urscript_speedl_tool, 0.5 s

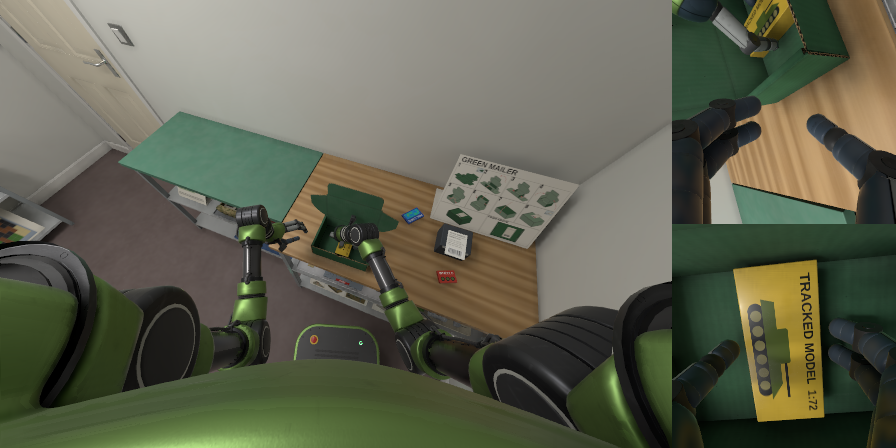R 44 868 408, 8 97 22, 94 0 -35, 72, tips 0 -45 145, 12 44 147, -12 44 147. L -143 787 405, 68 66 32, -55 75 -36, 36, tips 0 27 145, 12 -26 146, -12 -26 147. Base. Camera 1702, 0 87 50, 100 0 0

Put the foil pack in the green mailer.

speedl(in_tool([0.031, 0.023, -0.144, -0.02, 0.00, 0.01]), a=5) # right
rq_move(93) # right
set_thumb([0.000, -0.009, 0.000]) # right
set_index([0.000, 0.007, 0.000]) # right
set_middle([0.000, 0.005, 0.000]) # right
speedl(in_tool([0.001, -0.001, 0.001, 0.00, 0.00, 0.00]), a=5) # left
rq_move(181) # left
set_thumb([0.000, 0.000, 0.000]) # left
set_index([0.000, 0.000, 0.000]) # left
set_middle([0.000, 0.000, 0.000]) # left
set_base([0.000, 0.000, 0.000])
